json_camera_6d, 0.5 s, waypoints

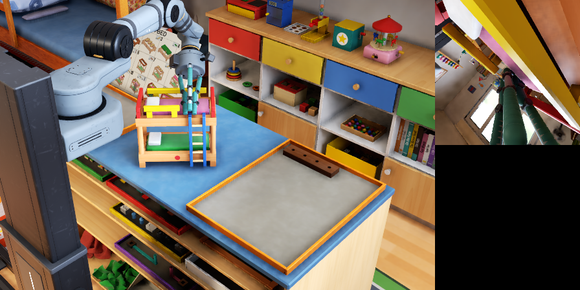R -89 -114 1773, 1 91 -40, -4 40 91, 18. Base. Camera 1106, 1 -83 -55
{"arm": {"position": [-0.089, -0.114, 1.773], "rotation": [-0.999, -0.004, -0.045, -0.043, 0.404, 0.914], "gripper": 0.018}, "base": [0.000, 0.000, 0.000]}

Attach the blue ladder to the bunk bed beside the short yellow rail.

{"arm": {"position": [-0.089, -0.135, 1.764], "rotation": [-0.999, -0.001, -0.046, -0.043, 0.405, 0.913], "gripper": 0.018}, "base": [0.000, -0.001, 0.000]}
